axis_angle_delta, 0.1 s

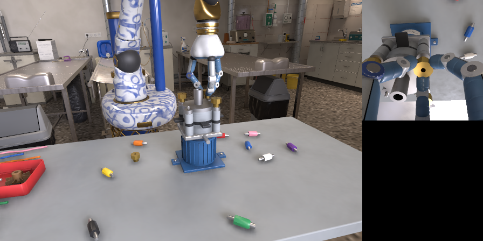R 476 209 1003, 0 0 -100, 55 83 0, 20, tips 0 -17 146, 16 9 145, -16 9 146. Base. Camera 1085 -8 1160, -91 21 -36, 23 97 -3

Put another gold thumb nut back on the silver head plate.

position: 0.0 0.0 -0.1; rotation: 0.00 0.00 -1.00 8.3; gripper: 0.7; thumb: 0.0 0.0 0.0; index: 0.0 0.0 0.0; middle: 0.1 0.0 0.0
base: 0.0 0.0 0.0
